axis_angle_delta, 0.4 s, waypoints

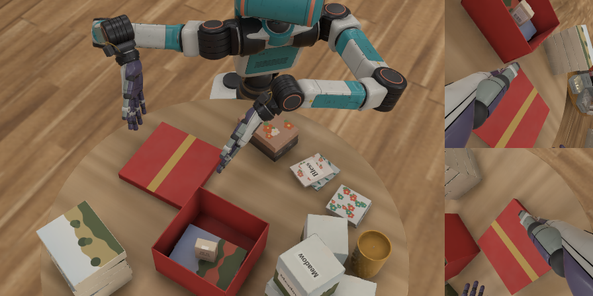R 386 -422 166, 74 62 -26, 11 -50 -86, 26, tips 55 104 74, 27 141 92, 4 149 97, -18 141 93, -40 121 80. L 493 -287 155, -40 -90 -18, -70 17 70, 27, tips 56 -104 75, 27 -141 91, 4 -150 97, -18 -142 93, -40 -120 81. Camera 1308 -458 1204, -58 14 -80, 22 97 1

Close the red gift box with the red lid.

right position: -1.2 -0.2 -0.2; rotation: 0.62 0.27 -0.74 6.6; gripper: 2.6; thumb: 0.0 0.0 -0.1; index: 0.0 0.0 0.0; middle: 0.0 0.0 0.1; ring: 0.0 0.0 0.0; little: 0.0 0.0 0.0
left position: -0.2 -0.7 0.1; rotation: -0.79 0.58 0.21 2.3; gripper: 2.7; thumb: 0.0 0.0 0.0; index: 0.0 0.0 0.0; middle: 0.0 0.0 0.0; ring: 0.0 -0.1 -0.1; little: 0.0 0.0 0.0
